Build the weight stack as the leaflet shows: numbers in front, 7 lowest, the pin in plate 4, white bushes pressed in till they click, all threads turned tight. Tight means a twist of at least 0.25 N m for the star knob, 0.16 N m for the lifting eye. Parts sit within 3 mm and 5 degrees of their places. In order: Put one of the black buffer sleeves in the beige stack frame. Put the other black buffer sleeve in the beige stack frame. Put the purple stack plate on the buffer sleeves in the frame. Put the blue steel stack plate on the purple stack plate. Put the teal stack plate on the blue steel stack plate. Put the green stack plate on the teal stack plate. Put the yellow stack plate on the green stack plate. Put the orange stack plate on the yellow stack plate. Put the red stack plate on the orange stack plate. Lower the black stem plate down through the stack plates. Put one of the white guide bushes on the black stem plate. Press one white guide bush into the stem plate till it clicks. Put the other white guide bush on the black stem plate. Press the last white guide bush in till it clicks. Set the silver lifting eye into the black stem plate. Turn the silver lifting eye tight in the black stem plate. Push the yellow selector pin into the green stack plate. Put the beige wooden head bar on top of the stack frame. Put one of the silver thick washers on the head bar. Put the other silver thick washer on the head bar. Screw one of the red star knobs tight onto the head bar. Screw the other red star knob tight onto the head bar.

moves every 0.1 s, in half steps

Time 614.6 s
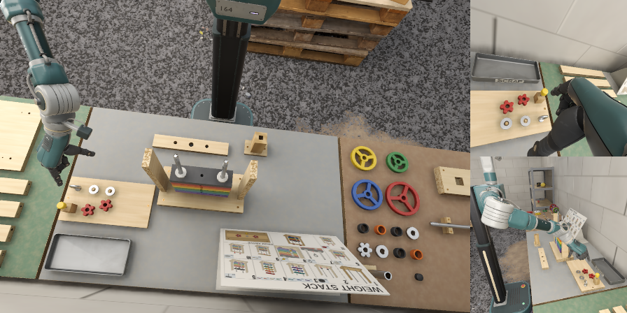C569 R403686308512599491437500422071t515488623i515604624m506544575r490540566l479539559e392602404

hold
hold
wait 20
R486490498500498502500t500511502i500494501
R467482494500492504500t500516501i500489501
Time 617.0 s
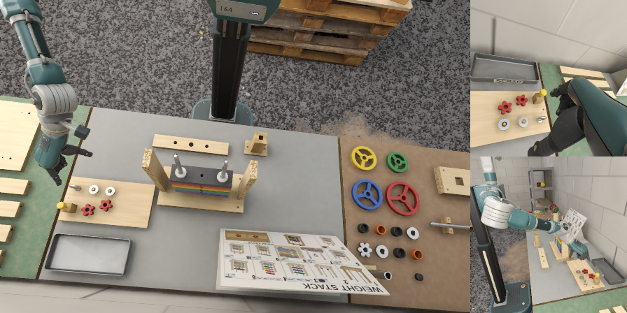C569 R401685307511599491438500421062t515494624i515598626m506544575r490540566l479539559e392602404

R461486496501482508500t500515498i500489500
R466498504503472512500t500511493
R479510510504468516500t500510486i500493490
R491518511504466516500t500510485i500489483
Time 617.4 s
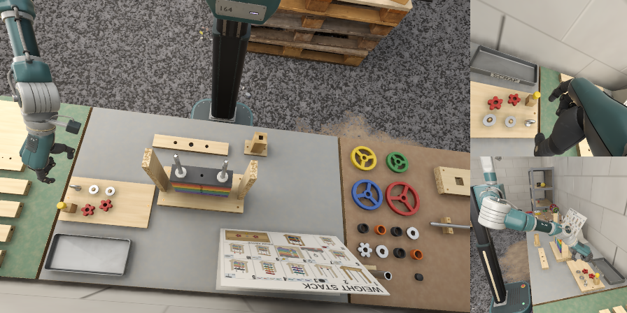C569 R394686308504600495456497410038t516511614i515585621m506544575r490540566l479539559e392602406

R497522512504464516500t501510489i501490484
R498522514504464516500t501512495i501491491
R498522516504466516500t501510498i501490497
R498522514504466516500t500504499i501489499e502508502
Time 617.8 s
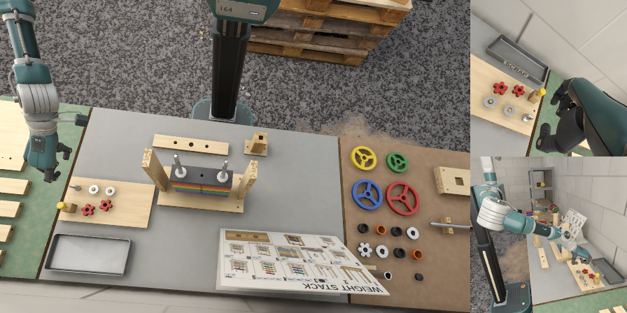C569 R393691311494600498481497402018t517524607i517571608m506544575r490540566l479539559e392602407

R497526508504464516500t501505500i501495500e504514496
R492532501504466516500t500501500i500499500
R488546481504474514500t500498499i500498499m500500499r500500499
R484558462501482510500t500497500i500498500m500499500r500499500
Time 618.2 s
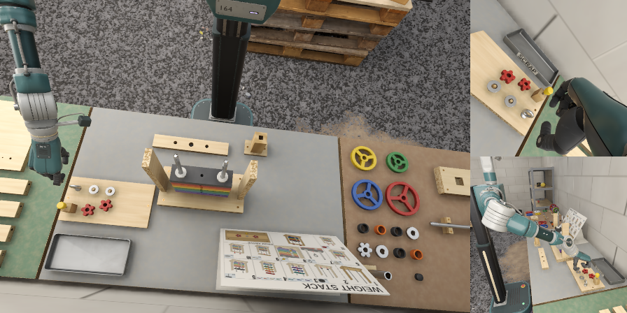C569 R389699309484599499503499400016t517525606i517567607m506544574r490540566l479539559e393605403

R485568457500490504500t500502500i500499500r500500501e518532430
R488568467500496502500t500504499i500497499m500500499r500500499e521534435
R496556482t500501500i500499500m500501500r500501500e517536456
R501540494t500501500i500499500e512532479
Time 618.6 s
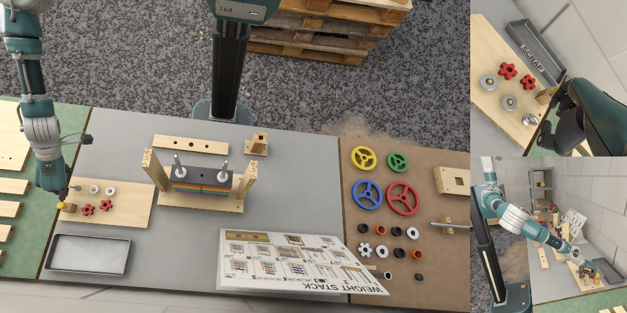C569 R387711302483598499507500400012t517527606i518565607m506543573r490540566l479539559e396611390

R502522504498500500500t501504499i501495499m500500499r500500499l500500499
R504506504t500501500i500499500m500500501r500499500l500500501
Rt501504499i501496499m500500499r500500499l500500499
Rt500499501i499503501m500500501r500500501l500500501
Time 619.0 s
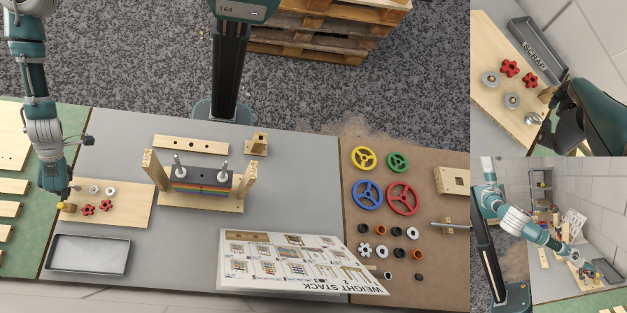C569 R386714302483598498507499400009t517529606i518563607m506543574r490540565l479539559e397613389

hold
hold
R506498503
R508498503
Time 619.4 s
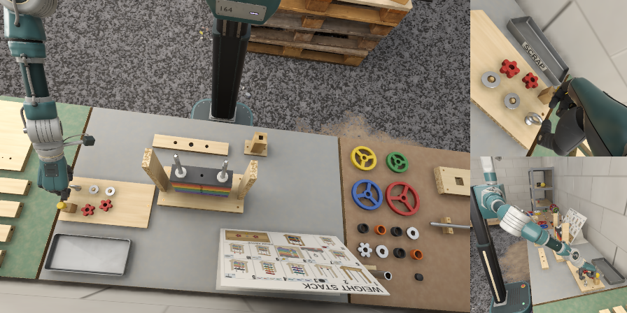C569 R387714302483598498507499400011t517528606i517566608m506543574r490540566l479539560e397613389

R508498503
hold
hold
R506514503502498500500
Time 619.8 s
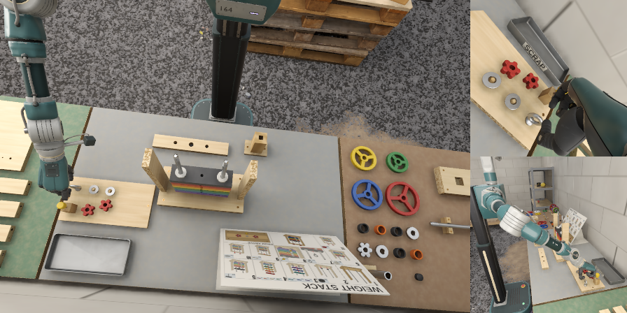C569 R387714302483598498507499400011t517528606i517566608m506543574r490540566l479539560e397614389

R506528503
R506530503
R506524503
R506514503
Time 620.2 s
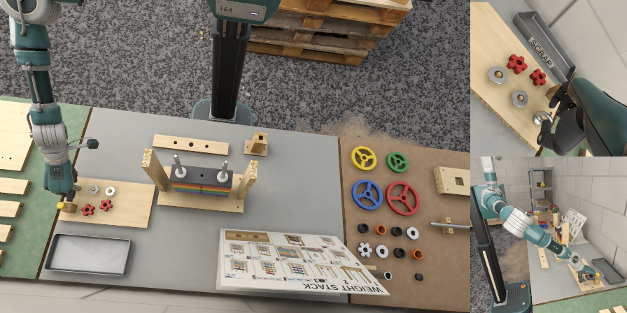C569 R387721302483599499508500400011t517528606i517566608m506543574r490540566l479539560e399616386

hold
hold
Rt500503500i500497500
Rt500505500i501495500
hold
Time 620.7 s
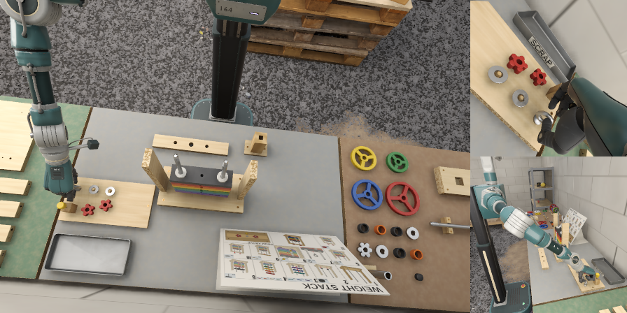C569 R387721302483598499508500400008t517531606i518564608m506543574r490540566l479539560e399617386

Ri501495500
Ri500495500
Rt500501500i500495500
Rt500502500i500495500
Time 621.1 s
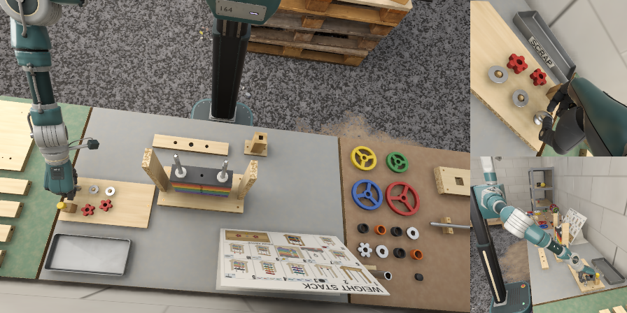C569 R387721302483598499508500400002t517534606i518558608m506543574r490540566l479539560e399617386

Rt500503500i501495500
Rt500503500i501495500
Rt500499500i500499500
Rt500501498i500498498m500500499r500500499l500500499
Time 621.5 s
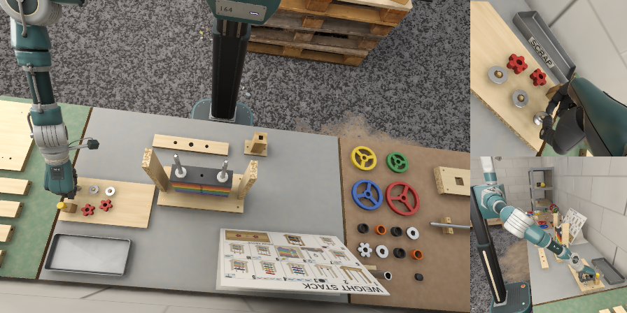C569 R387721302483598499508500400000t517535607i519554609m506543574r490540566l479539560e399617386

Rt501504497i501496496m500500497r500500497l500500497
Rt501505497l501500497
Rt501506498i501495498m500500497r500500497
Rm500500497r500500497l501501498
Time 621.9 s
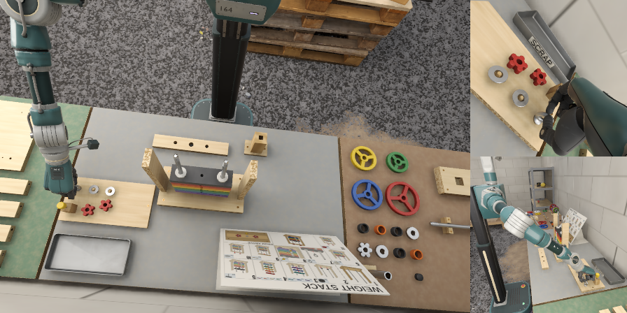C569 R387721302483598499508500400000t518535606i519554608m506543570r490540563l479539557e399617386

Rm500500497l500500498
Rm500500497r500500497l500500498
R504496504m500500497r500500497l500500498
R506484503
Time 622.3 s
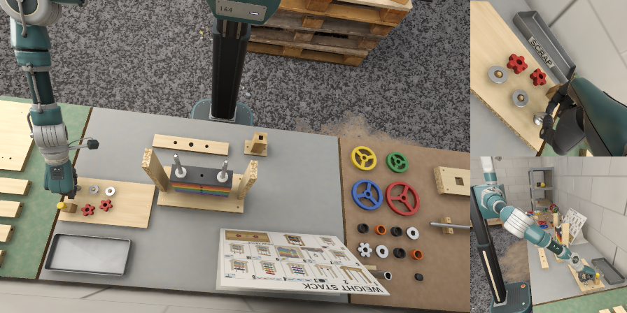C569 R387721302483598499508500400000t518536606i519554608m506544566r491540559l479540554e399617386

R506468501m500500497r500501497l500501498
R508450501
R514440500
R535434490m500501498r499501499l500501499
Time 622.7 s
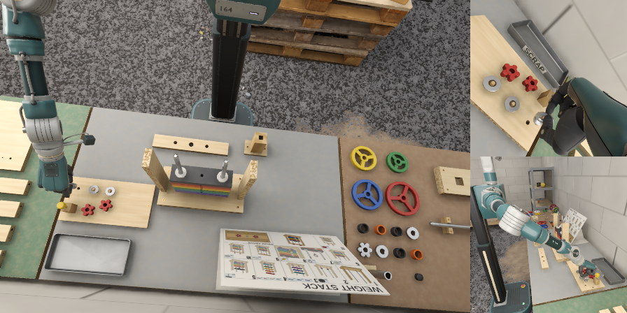C569 R389710301483598499507500400000t518536606i519554608m506544564r491541557l479541552e397613390

R560434479
R577434471e501480490
R583436467m500501500r500502499l500500499
R585436464
